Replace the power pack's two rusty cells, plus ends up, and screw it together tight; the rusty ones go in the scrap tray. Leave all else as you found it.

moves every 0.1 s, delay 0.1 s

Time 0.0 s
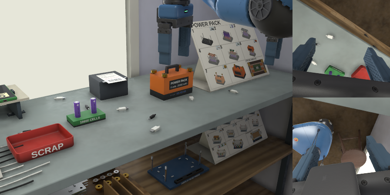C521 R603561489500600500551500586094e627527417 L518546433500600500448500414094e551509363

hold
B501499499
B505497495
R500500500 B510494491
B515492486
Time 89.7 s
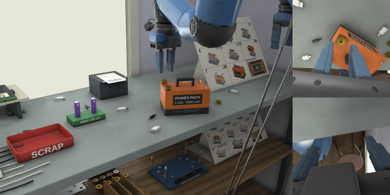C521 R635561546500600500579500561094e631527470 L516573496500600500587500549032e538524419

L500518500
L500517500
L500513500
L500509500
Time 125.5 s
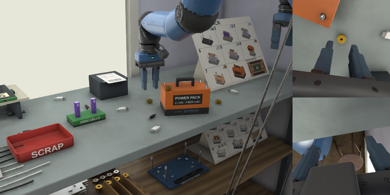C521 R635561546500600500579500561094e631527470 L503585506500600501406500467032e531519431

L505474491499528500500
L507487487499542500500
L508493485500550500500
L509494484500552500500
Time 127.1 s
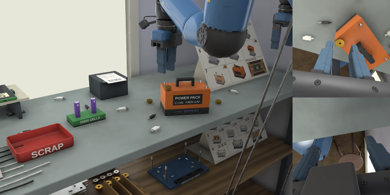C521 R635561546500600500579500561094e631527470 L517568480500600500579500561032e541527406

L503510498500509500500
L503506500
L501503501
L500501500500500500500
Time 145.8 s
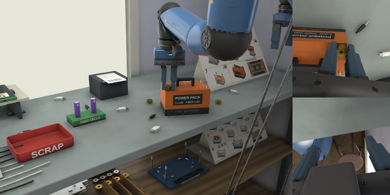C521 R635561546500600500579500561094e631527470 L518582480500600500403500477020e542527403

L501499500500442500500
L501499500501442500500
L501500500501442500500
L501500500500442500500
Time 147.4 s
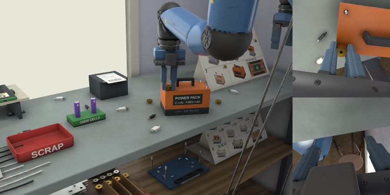C521 R635561546500600500579500561094e631527470 L518582480500600500600500508020e542527403

L501500500500500500510
hold
hold
hold
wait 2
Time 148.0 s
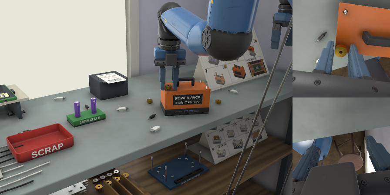C521 R635561546500600500579500561094e631527470 L518582480500600500600500508030e542527403

L499499500500504500500
L499499500500525500500
L500500500500547500500
L500500500500556500500
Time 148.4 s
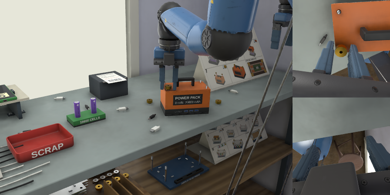C521 R635561546500600500579500561094e631527470 L518582480500600500596500470030e542527403

L500500500500558500500
L500500500500558500500
L500500500500558500500
L500499500500558500500
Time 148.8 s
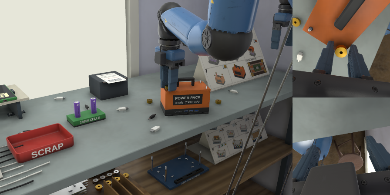C521 R635561546500600500579500561094e631527470 L518582480500600500537500407030e542527403

L500499500500558500500
L500500499500558500500
L500500499499558500500
L500500500499558500500
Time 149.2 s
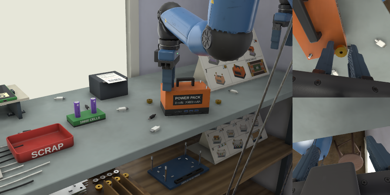C521 R635561546500600500579500561094e631527470 L518582479500600500451500413030e542527403

L500500501500558500500
L500500500500558500500
L500499499500558500500
L500499500500558500500
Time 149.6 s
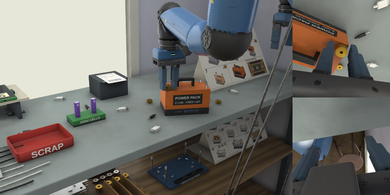C521 R635561546500600500579500561094e631527470 L518582480500600500401500484030e542527403

L500500500500558500500
L500500500500558500500
L500500500500558500500
L500500500500559500500
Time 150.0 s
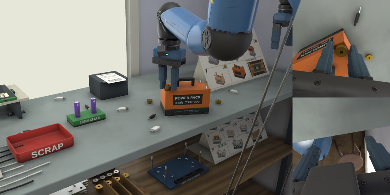C521 R635561546500600500579500561094e631527470 L518582480500600500426500567030e542527403

L500500500500559500500
L500499500500558500500
L500499500500558500500
L500500500500558500500
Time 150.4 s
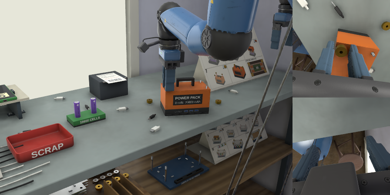C521 R635561546500600500579500561094e631527470 L518582480500600500507500600030e542527403

L500500499500558500500
L500500500500558500500
L500500500500554500500
L500500500500533500500
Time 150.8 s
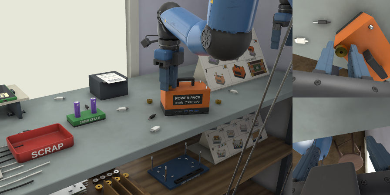C521 R635561546500600500579500561094e631527470 L518582480500600500581500559030e542527404

L500499499500511500500
hold
L500500500
L500500500501500500482
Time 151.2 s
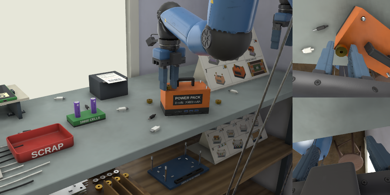C521 R635561546500600500579500561094e631527470 L518582480500600500586500551030e542527403

hold
hold
hold
L500500500500495500500
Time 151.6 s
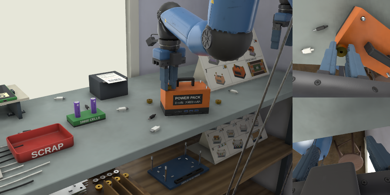C521 R635561546500600500579500561094e631527470 L518582480500600501586500551021e542527403

L501500500500475500500
L501500500500453500500
L501500499500444500500
L501500499500442500500
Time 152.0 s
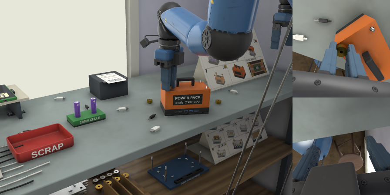C521 R635561546500600500579500561094e631527470 L518582480500600501543500590021e542527403

L501500499500441500500
L501500499500442500500
L501500499500442499500
L501500499500442499500
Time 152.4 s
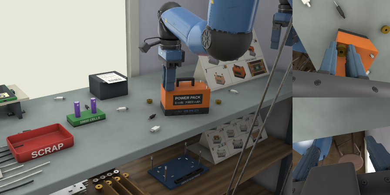C521 R635561546500600500579500561094e631527470 L518582480500600500456499590021e542527403

L501500499500442500500
L501500499500442500500
L501500499500442500500
L501500499500442500500
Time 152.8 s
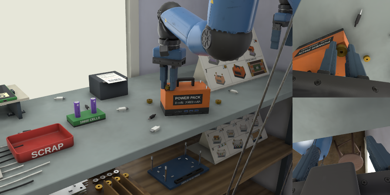C521 R635561546500600500579500561094e631527470 L518582480500600500402500522021e542527403

L501500499500442500500
L501500499500442500500
L501500499500441500500
L501500499500441500500
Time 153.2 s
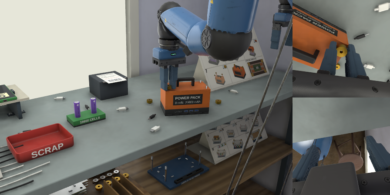C521 R635561546500600500579500561094e631527470 L518582480500600500422500437021e542527403

L501500499500442500500
L501500499500442500500
L501500499500442500500
L501500499500442500500
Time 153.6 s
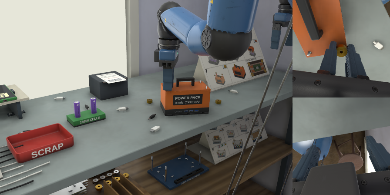C521 R635561546500600500579500561094e631527470 L518582480500600500501500400021e542527403

L501500499500442500500
L501500499500442500500
L501500500500442500500
L501500500500442500500
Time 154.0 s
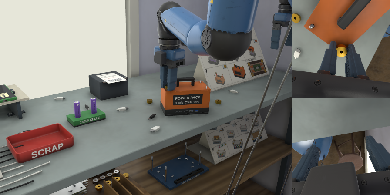C521 R635561546500600500579500561094e631527470 L518582479500600500578500438021e542527403

L501500500501442500500
L501500500500445500500
L501500500500466500500
L501500500500489500500
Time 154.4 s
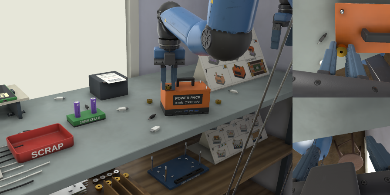C521 R635561546500600500579500561094e631527470 L518582479500600500600500507021e542527403

hold
hold
L501500500500500500510
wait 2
L501500500500501500500
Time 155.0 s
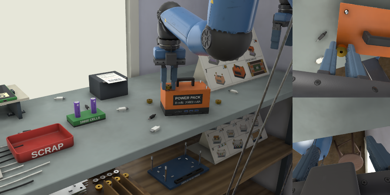C521 R635561546500600500579500561094e631527470 L518582479500600500600500509021e542527403

hold
hold
L500500500500504500500
L500500499500524500500
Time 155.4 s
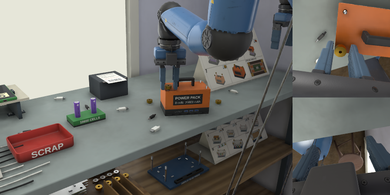C521 R635561546500600500579500561094e631527470 L518582480500600500600500506031e542527403

L500500500500545500500
L500500500500553500500
L500499500500554500500
L500499500500555500500
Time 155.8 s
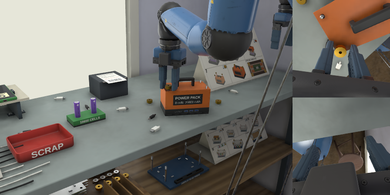C521 R635561546500600500579500561094e631527470 L518582479500600500577500436031e542527403

L500500500500555500500
L500500500500555500500
L500500500500555500500
L500500500500555500500
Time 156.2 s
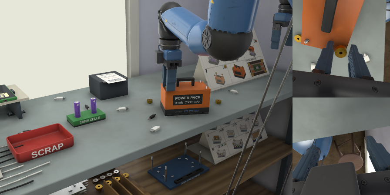C521 R635561546500600500579500561094e631527470 L518582480500600500502500400031e542527403

L500500499500555500500
L500499499500555500500
L500499500500555500500
L500500500500555500500
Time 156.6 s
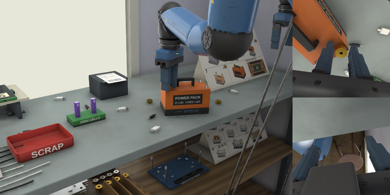C521 R635561546500600500579500561094e631527470 L518582479500600500427500432031e542527403

L500500500500556500500
L500500500500555500500
L500500500500555500500
L500500500500555500500
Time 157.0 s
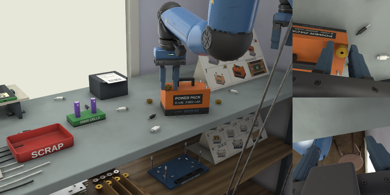C521 R635561546500600500579500561094e631527470 L518582479500600500401500511031e542527403

L500499500500551500500
L500499500500532501500
hold
L500500500500501500500
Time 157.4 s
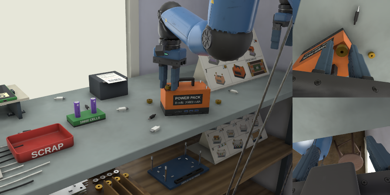C521 R635561546500600500579500561094e631527470 L518582479500600500418499557031e542527403

hold
L500500500500500500481
hold
hold
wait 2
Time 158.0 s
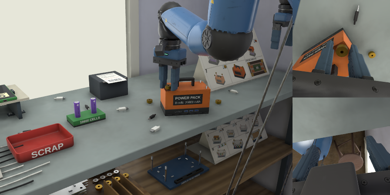C521 R635561546500600500579500561094e631527470 L518582480500600500418499557021e542527403

L500500499
L500500499500496500500
L499500500500476500500
L498500500500455500500
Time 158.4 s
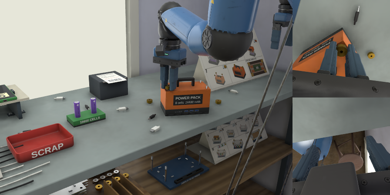C521 R635561546500600500579500561094e631527470 L518582480500600500410500543020e542527403

L498500500500447500500
L499500500500445500500
L499500500500445500500
L499500500500445500500
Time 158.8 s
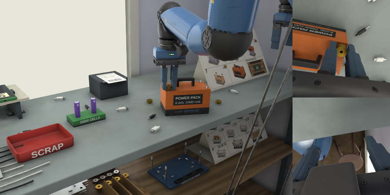C521 R635561546500600500579500561094e631527470 L518582480500600500408500462020e542527403

L499500500500445500500
L500500500500445500500
L500500500500445500500
L500500500500445500500
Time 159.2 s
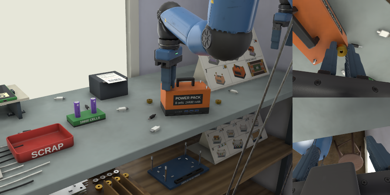C521 R635561546500600500579500561094e631527470 L518582479500600500467500405020e542527403

L500500500500445500500
L500500500500445500500
L500500500500445500500
L500500501501445501500
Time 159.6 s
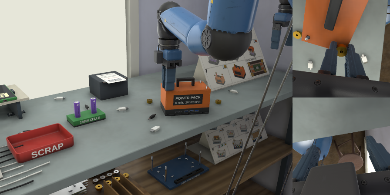C521 R635561546500600500579500561094e631527470 L518582479500600500549500413020e542527403

L500500501501445501500
L500500501500445500500
L500500501500445500500
L499499501501449500500
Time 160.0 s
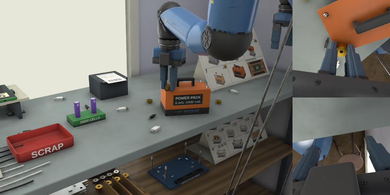C521 R635561546500600500579500561094e631527470 L518582479500600500598500480020e542527403

L499494501501468500500
L499489501
L500492501
L500497500
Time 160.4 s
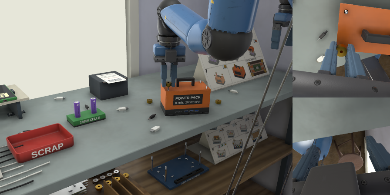C521 R635561546500600500579500561094e631527470 L518579480500600501600500508020e542527403

hold
hold
L500496500500502500500
L498492501500506500500
L493493501500518500500
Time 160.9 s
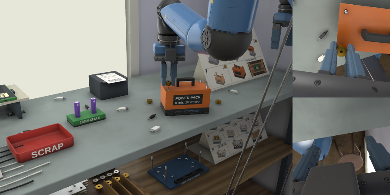C521 R635561546500600500579500561094e631527470 L518578480500600500600500505020e542527404

L488497501500531500500
L484500501500541500500
L481500502500547500500
L481501502500550501500
